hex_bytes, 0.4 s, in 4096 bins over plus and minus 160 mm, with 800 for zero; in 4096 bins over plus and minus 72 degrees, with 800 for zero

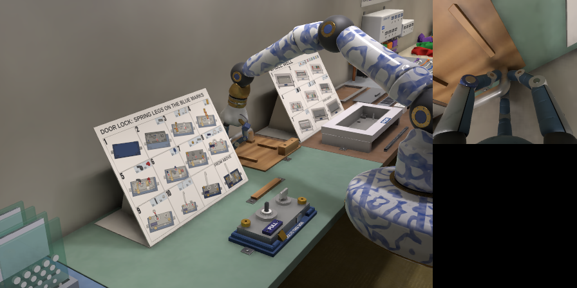R 30 565 1445, -18 98 12, -97 -19 13, 13, tips 0 -15 147, 11 7 146, -13 7 147. Base. Camera 1426, -1 36 93, 100 2 0

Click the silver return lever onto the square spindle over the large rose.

7F282C6EA800800800EFF8008427CC7BB7D77BF8427DC7B5800800800
